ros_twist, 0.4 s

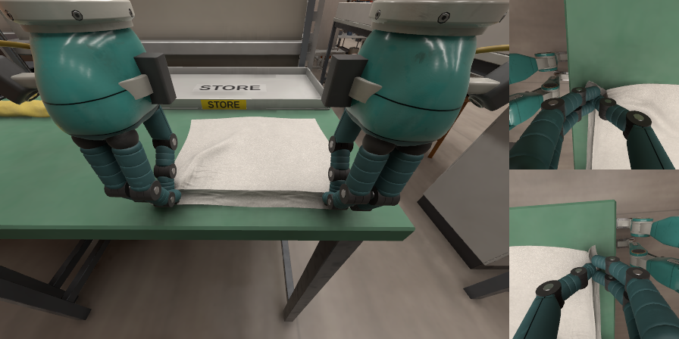R 325 -97 25, 0 0 -100, -100 2 0, 0, tips 0 -6 146, 12 5 147, -12 4 147. L 332 105 26, 0 1 -100, 100 -3 0, 0, tips 0 4 145, 12 0 146, -12 -6 147. Base. Head 0 43. Camera 191 0 184, 73 0 -68, 0 -100 0

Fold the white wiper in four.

right_twist: {linear: {x: -0.021, y: 0.002, z: 0.048}, angular: {x: 0.00, y: 0.00, z: 0.00}}
right_gripper: {position: 0.001}
right_thumb: {thumb_x: 0.000, thumb_y: 0.000, thumb_z: 0.000}
right_index: {index_x: 0.000, index_y: 0.000, index_z: 0.000}
right_middle: {middle_x: 0.000, middle_y: 0.000, middle_z: 0.000}
left_twist: {linear: {x: -0.022, y: -0.001, z: 0.048}, angular: {x: 0.00, y: 0.01, z: 0.00}}
left_gripper: {position: 0.000}
left_thumb: {thumb_x: 0.000, thumb_y: 0.000, thumb_z: 0.000}
left_index: {index_x: 0.000, index_y: 0.000, index_z: 0.000}
left_middle: {middle_x: 0.000, middle_y: 0.000, middle_z: 0.000}
cmd_vel: {linear: {x: 0.000, y: 0.000}, angular: {z: 0.000}}
head: {pan: 0.00, tilt: 0.00}
